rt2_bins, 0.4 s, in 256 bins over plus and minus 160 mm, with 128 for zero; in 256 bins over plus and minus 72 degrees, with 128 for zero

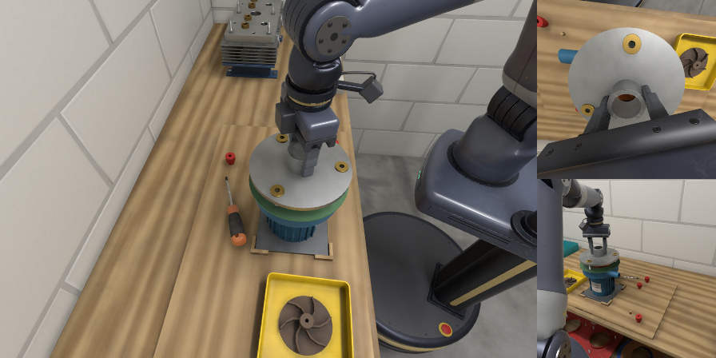R 393 383 236, 1 0 -100, -76 65 0, 49. Base. Camera 262 693 596, 33 -52 -78, -85 -53 0

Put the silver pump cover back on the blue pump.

0 128 128 121 128 128 128 164 128 128 128
